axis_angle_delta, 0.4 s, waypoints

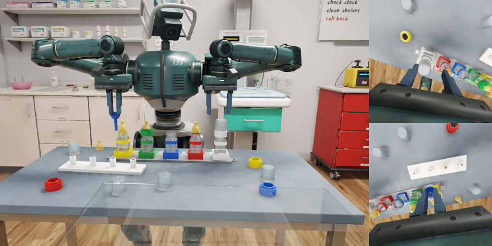R 402 -126 194, 1 0 -100, -1 -100 0, 15. L 342 222 189, -1 0 -100, 17 -99 0, 58. Base. Camera 1267 150 354, -97 -5 -22, -5 100 1

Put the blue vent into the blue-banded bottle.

right position: -5.9 13.5 2.5; rotation: 1.00 0.05 0.06 0.3; gripper: 1.1
left position: 2.8 11.7 -8.0; rotation: 0.10 -0.02 0.99 5.8
base: 0.0 0.0 0.0
